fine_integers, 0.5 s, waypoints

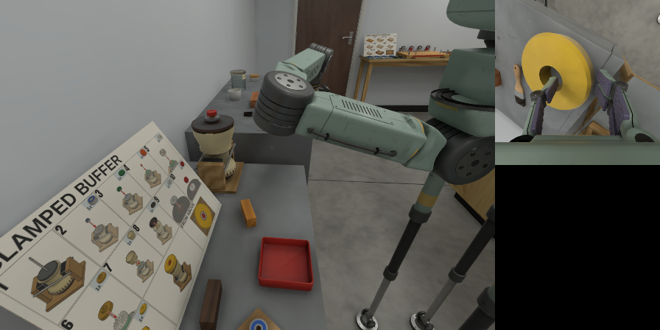R 466 -422 137, 13 -36 -92, -32 87 -38, 66. Camera 620 438 470, 4 -85 -52, -100 -3 -4
46612,-42163,13712,-5227,29742,-5888,6616

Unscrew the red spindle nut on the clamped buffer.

47397,-41724,18944,-4822,29898,-5634,6618
